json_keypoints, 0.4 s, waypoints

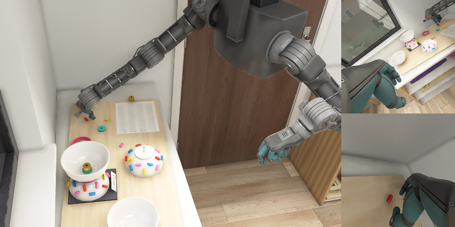R 573 -420 43, -33 -5 -94, 13 -99 1, 21, tips 17 22 106, 17 72 108, 6 43 75, -10 40 66. L 310 425 313, 0 0 -100, -91 42 0, 40, tips 15 -19 125, 23 -74 125, 6 -74 125, -10 -40 66. Base. Camera 1119 884 1183, -49 -60 -63, -80 60 4
{"right": {"points": [612.3, -413.8, 156.2, 570.6, -400.0, 42.7, 575.8, -440.3, 43.2], "thumb": [17.0, 22.0, 106.2], "index": [16.6, 71.8, 107.7], "middle": [6.2, 43.4, 74.8], "ring": [-9.8, 40.2, 66.4]}, "left": {"points": [309.7, 425.0, 432.6, 282.4, 437.3, 312.6, 337.0, 412.1, 312.6], "thumb": [14.7, -19.2, 124.6], "index": [23.3, -74.1, 125.4], "middle": [6.1, -74.5, 124.8], "ring": [-10.2, -40.3, 66.2]}, "base": [0.0, 0.0, 0.000]}

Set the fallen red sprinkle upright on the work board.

{"right": {"points": [620.0, -421.5, 133.8, 578.8, -407.6, 20.1, 583.6, -447.7, 20.6], "thumb": [17.1, 22.3, 106.2], "index": [16.5, 71.5, 107.5], "middle": [6.3, 43.5, 74.2], "ring": [-9.8, 40.4, 66.1]}, "left": {"points": [309.5, 425.1, 432.5, 282.3, 437.2, 312.4, 336.6, 412.2, 312.5], "thumb": [14.7, -19.5, 123.9], "index": [23.3, -74.3, 125.5], "middle": [6.0, -74.7, 124.9], "ring": [-10.3, -40.3, 65.7]}, "base": [0.1, -0.1, 0.000]}
